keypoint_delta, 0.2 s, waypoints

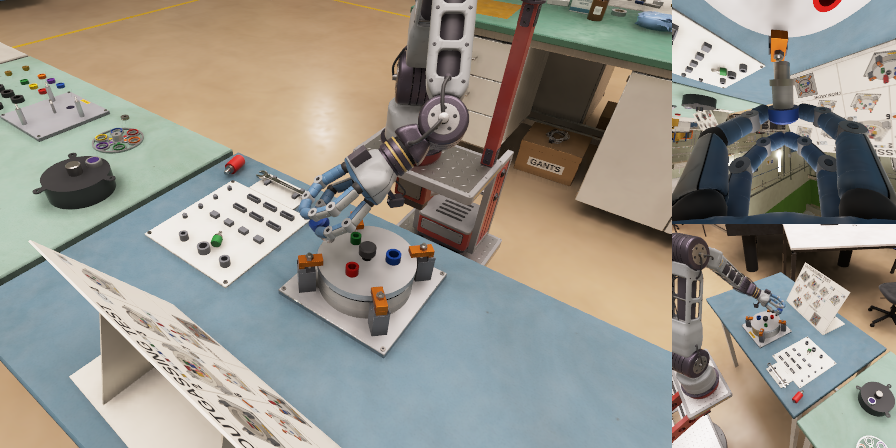R -26 477 588, -79 56 -23, 28 1 -96, 27, tips 18 -21 146, 18 21 146, -18 5 145, -18 -5 145. Base. Camera 665, 2 64 77, 100 -2 0

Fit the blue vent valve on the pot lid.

R576512483478451534454451559t500518494i500476490m500477487r500523487 B500500500
